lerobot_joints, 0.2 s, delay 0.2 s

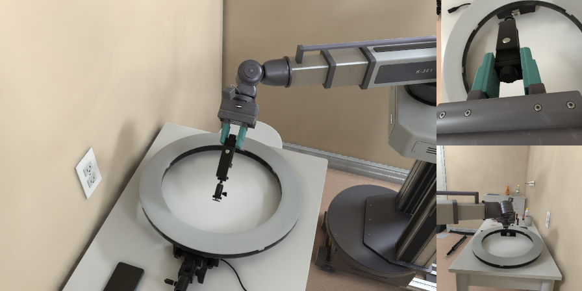R joints -26 83 83 54 -68 105, 559 401 954, 0 83 -55, 100 -1 0, 29. Torso joints 585. Camera 379 1099 1680, 21 -67 -72, -95 -30 1
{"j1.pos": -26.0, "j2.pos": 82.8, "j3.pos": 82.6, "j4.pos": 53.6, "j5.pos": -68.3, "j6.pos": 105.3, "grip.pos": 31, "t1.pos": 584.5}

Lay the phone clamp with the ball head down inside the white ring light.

{"j1.pos": -26.0, "j2.pos": 83.0, "j3.pos": 82.7, "j4.pos": 53.6, "j5.pos": -68.3, "j6.pos": 105.4, "grip.pos": 0, "t1.pos": 536.8}
